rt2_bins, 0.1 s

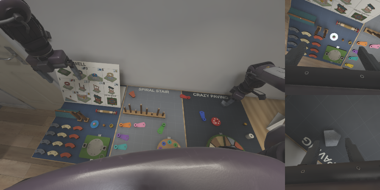R 427 -651 56, 0 0 -100, -64 77 0, 53. L 497 278 346, 0 0 -100, 0 -100 0, 110. Base. Head -8 56. Camera 126 -12 704, 55 -8 -83, -14 -99 0

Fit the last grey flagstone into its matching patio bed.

0 128 128 123 128 128 127 133 128 128 128 128 128 128 0 128 128 128 128 128
